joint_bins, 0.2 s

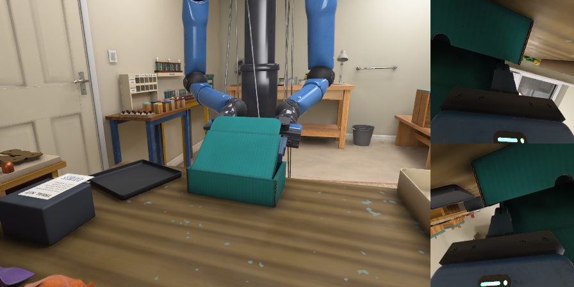R joints -45 -14 95 -71 -53 92, 461 -74 92, 93 -14 -35, 19 98 10, 2. L joints -23 -20 99 -61 -19 73, 482 110 90, 94 -7 -34, 4 99 -10, 2. Torso joints 711. Base. Camera 1119 135 288, -93 -27 -26, -27 96 -2

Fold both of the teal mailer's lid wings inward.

127 128 125 124 128 132 54 127 128 125 110 131 146 54 128 128 128 128
